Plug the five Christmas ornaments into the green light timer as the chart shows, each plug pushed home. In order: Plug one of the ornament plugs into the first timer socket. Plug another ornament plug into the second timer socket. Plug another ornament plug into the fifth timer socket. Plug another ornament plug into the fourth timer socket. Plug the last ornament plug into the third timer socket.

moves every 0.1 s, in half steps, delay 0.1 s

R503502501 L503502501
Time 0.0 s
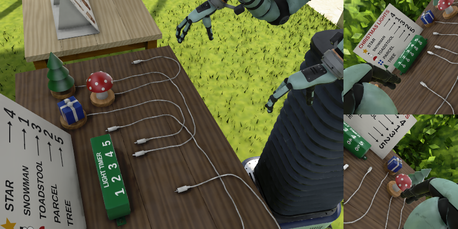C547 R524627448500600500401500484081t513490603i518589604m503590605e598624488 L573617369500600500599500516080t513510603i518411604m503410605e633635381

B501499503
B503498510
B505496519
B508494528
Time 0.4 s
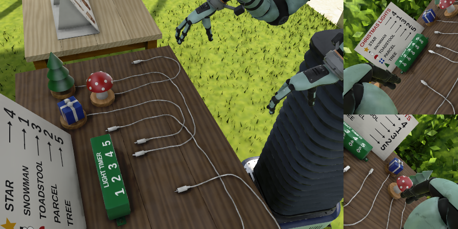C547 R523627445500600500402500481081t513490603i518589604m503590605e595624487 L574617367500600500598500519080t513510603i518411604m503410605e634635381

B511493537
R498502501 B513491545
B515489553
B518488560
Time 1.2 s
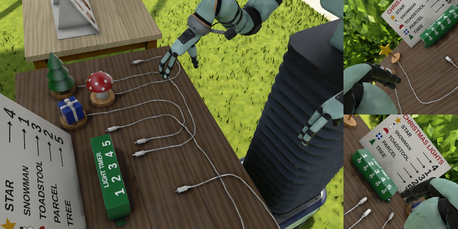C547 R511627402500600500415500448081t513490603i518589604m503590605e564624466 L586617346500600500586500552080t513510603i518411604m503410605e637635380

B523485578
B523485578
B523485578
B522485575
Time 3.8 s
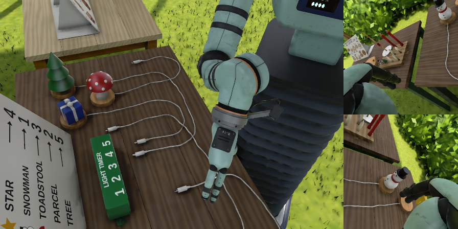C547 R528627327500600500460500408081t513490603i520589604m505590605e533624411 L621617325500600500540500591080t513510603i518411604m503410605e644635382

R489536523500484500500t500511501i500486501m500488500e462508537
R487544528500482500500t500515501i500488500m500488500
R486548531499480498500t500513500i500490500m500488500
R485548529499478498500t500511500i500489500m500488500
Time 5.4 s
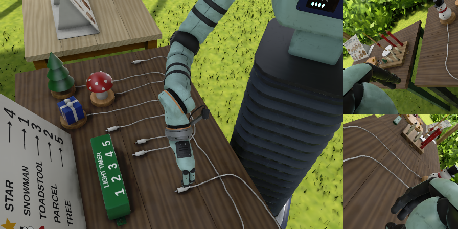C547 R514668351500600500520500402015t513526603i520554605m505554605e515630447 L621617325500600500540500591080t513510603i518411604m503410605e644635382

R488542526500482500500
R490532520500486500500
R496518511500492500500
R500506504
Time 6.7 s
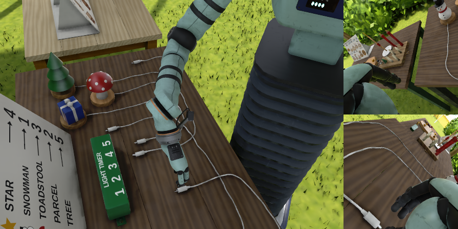C547 R512677356500600500533500406021t512522604i520556605m505556605e514629449 L621617325500600500540500591080t513510603i518411604m503410605e644635382

R518528496500498500500
R520538495e522514490
R520544495499498503500
R514544498
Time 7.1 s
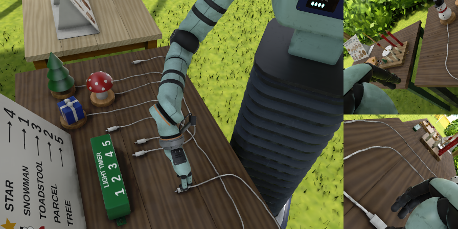C547 R515683355500600500534500406021t512522604i520556605m505556605e518632447 L621617325500600500540500591080t513510603i518411604m503410605e644635382

R506538499
R503530501
R501520502
R501510502
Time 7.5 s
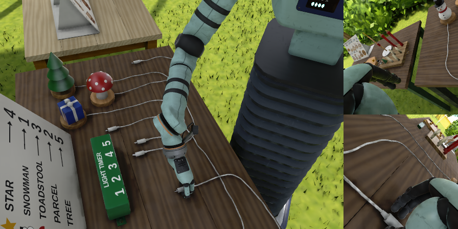C547 R516691355500600500534500406021t512522604i520556605m505556605e520633446 L621617325500600500540500591080t513510603i518411604m503410605e644635382

hold
hold
hold
Rt500505500i500495500m500495500
hold
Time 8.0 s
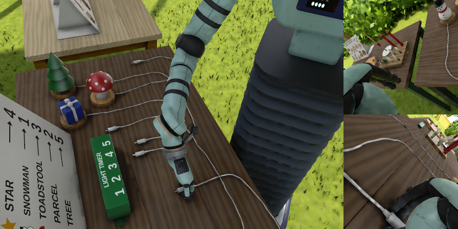C547 R516691355500600500534500406020t512522604i520555606m505555605e520633446 L621617325500600500540500591080t513510603i518411604m503410605e644635382

Ri500494500m500495500
Rt500504500i500493500m500495500
Rt500504500i499493499m500495500
Rt501500500i499492499m500499500
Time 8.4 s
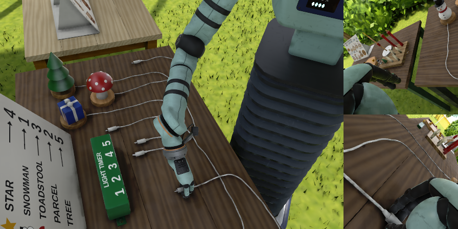C547 R516691355500600499534499406010t512527605i521551606m505550606e520633446 L621617325500600500540500591080t513510603i518411604m503410605e644635382

Rt500501500i499495499m500499499
Rt501507498i499495498m500496498
Rt501513496i499494497m500494497
Rt502516495i498493497m499493497
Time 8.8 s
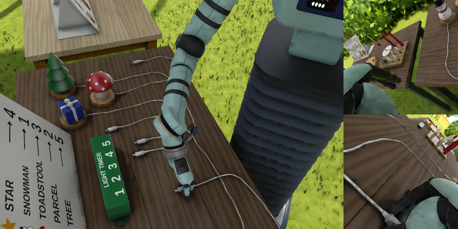C547 R516691355500600499534500406009t512527605i520548606m506548605e520633446 L621617325500600500540500591080t513510603i518411604m503410605e644635382

R499500503t501514495
R496488500
R486474498i499493498
R471464496
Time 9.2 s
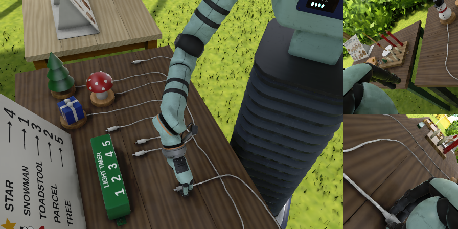C547 R514688355500600500534500406008t512528604i520549606m505548605e519632446 L621617325500600500540500591080t513510603i518411604m503410605e644635382

R454466491
R437480487
R429492485500502500500
R432498485
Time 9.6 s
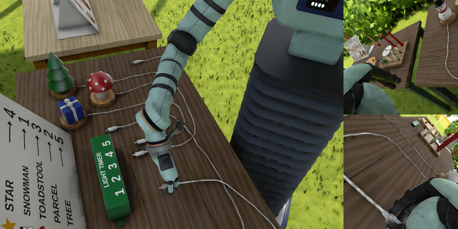C547 R501683352500600500534500406008t512528604i520548606m505548605e513627441 L621617325500600500540500591080t513510603i518411604m503410605e644635382

R444498489500502500500
R459498493
R476500496
R491500500
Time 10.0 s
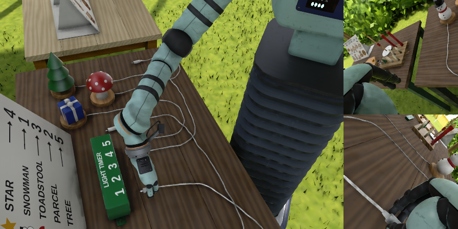C547 R491683350500600500533500406008t512528604i520548606m505548605e510624436 L621617325500600500540500591080t513510603i518411604m503410605e644635382

hold
hold
hold
R492500497501498502500
R483500492
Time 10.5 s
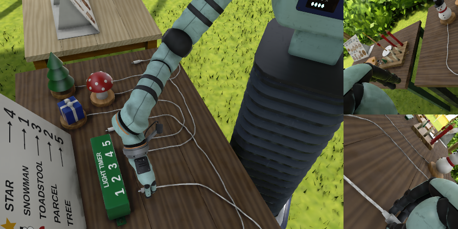C547 R491683350500600500533500406008t512528604i520548606m505548605e509623435 L621617325500600500540500591080t513510603i518411604m503410605e644635382

R478500490500498500500
R476500491
R481500493500498500500
R487500495
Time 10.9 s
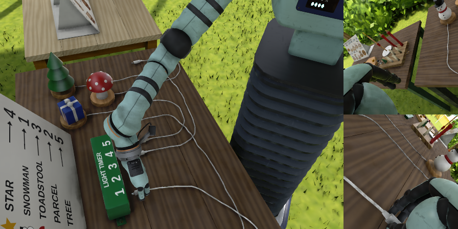C547 R485683347500600500535500406008t512528604i520548606m505548605e508620429 L621617325500600500540500591080t513510603i518411604m503410605e644635382

R488500499
R490500498
R493502499
R494502501
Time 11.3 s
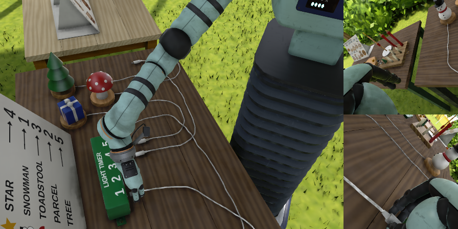C547 R483683347500600500535500406008t513528604i520549606m505549605e508619427 L621617325500600500540500591080t513510603i518411604m503410605e644635382

R494500501
hold
hold
R494502501t500516495i498491497m500492497
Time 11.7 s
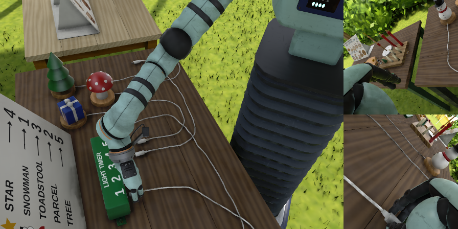C547 R483683347500600500535500406008t513528604i521549606m505549605e508618426 L621617325500600500540500591080t513510603i518411604m503410605e644635382

R489502501t501522491i497488495m500489495
R486502502t501523491i497487495
R483502501m499487494
R482502499
